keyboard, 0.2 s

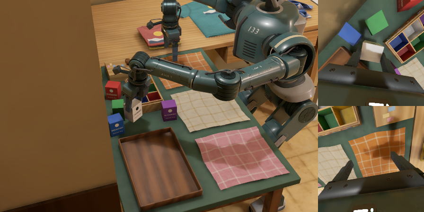R 22 929 1508, 0 100 0, -29 0 96, 110. L -124 956 1180, -17 98 12, 61 1 79, 54. Base. Camera 1062, -2 63 77, 100 3 0

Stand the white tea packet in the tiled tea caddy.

L> d4 r24 w11 q4 x2
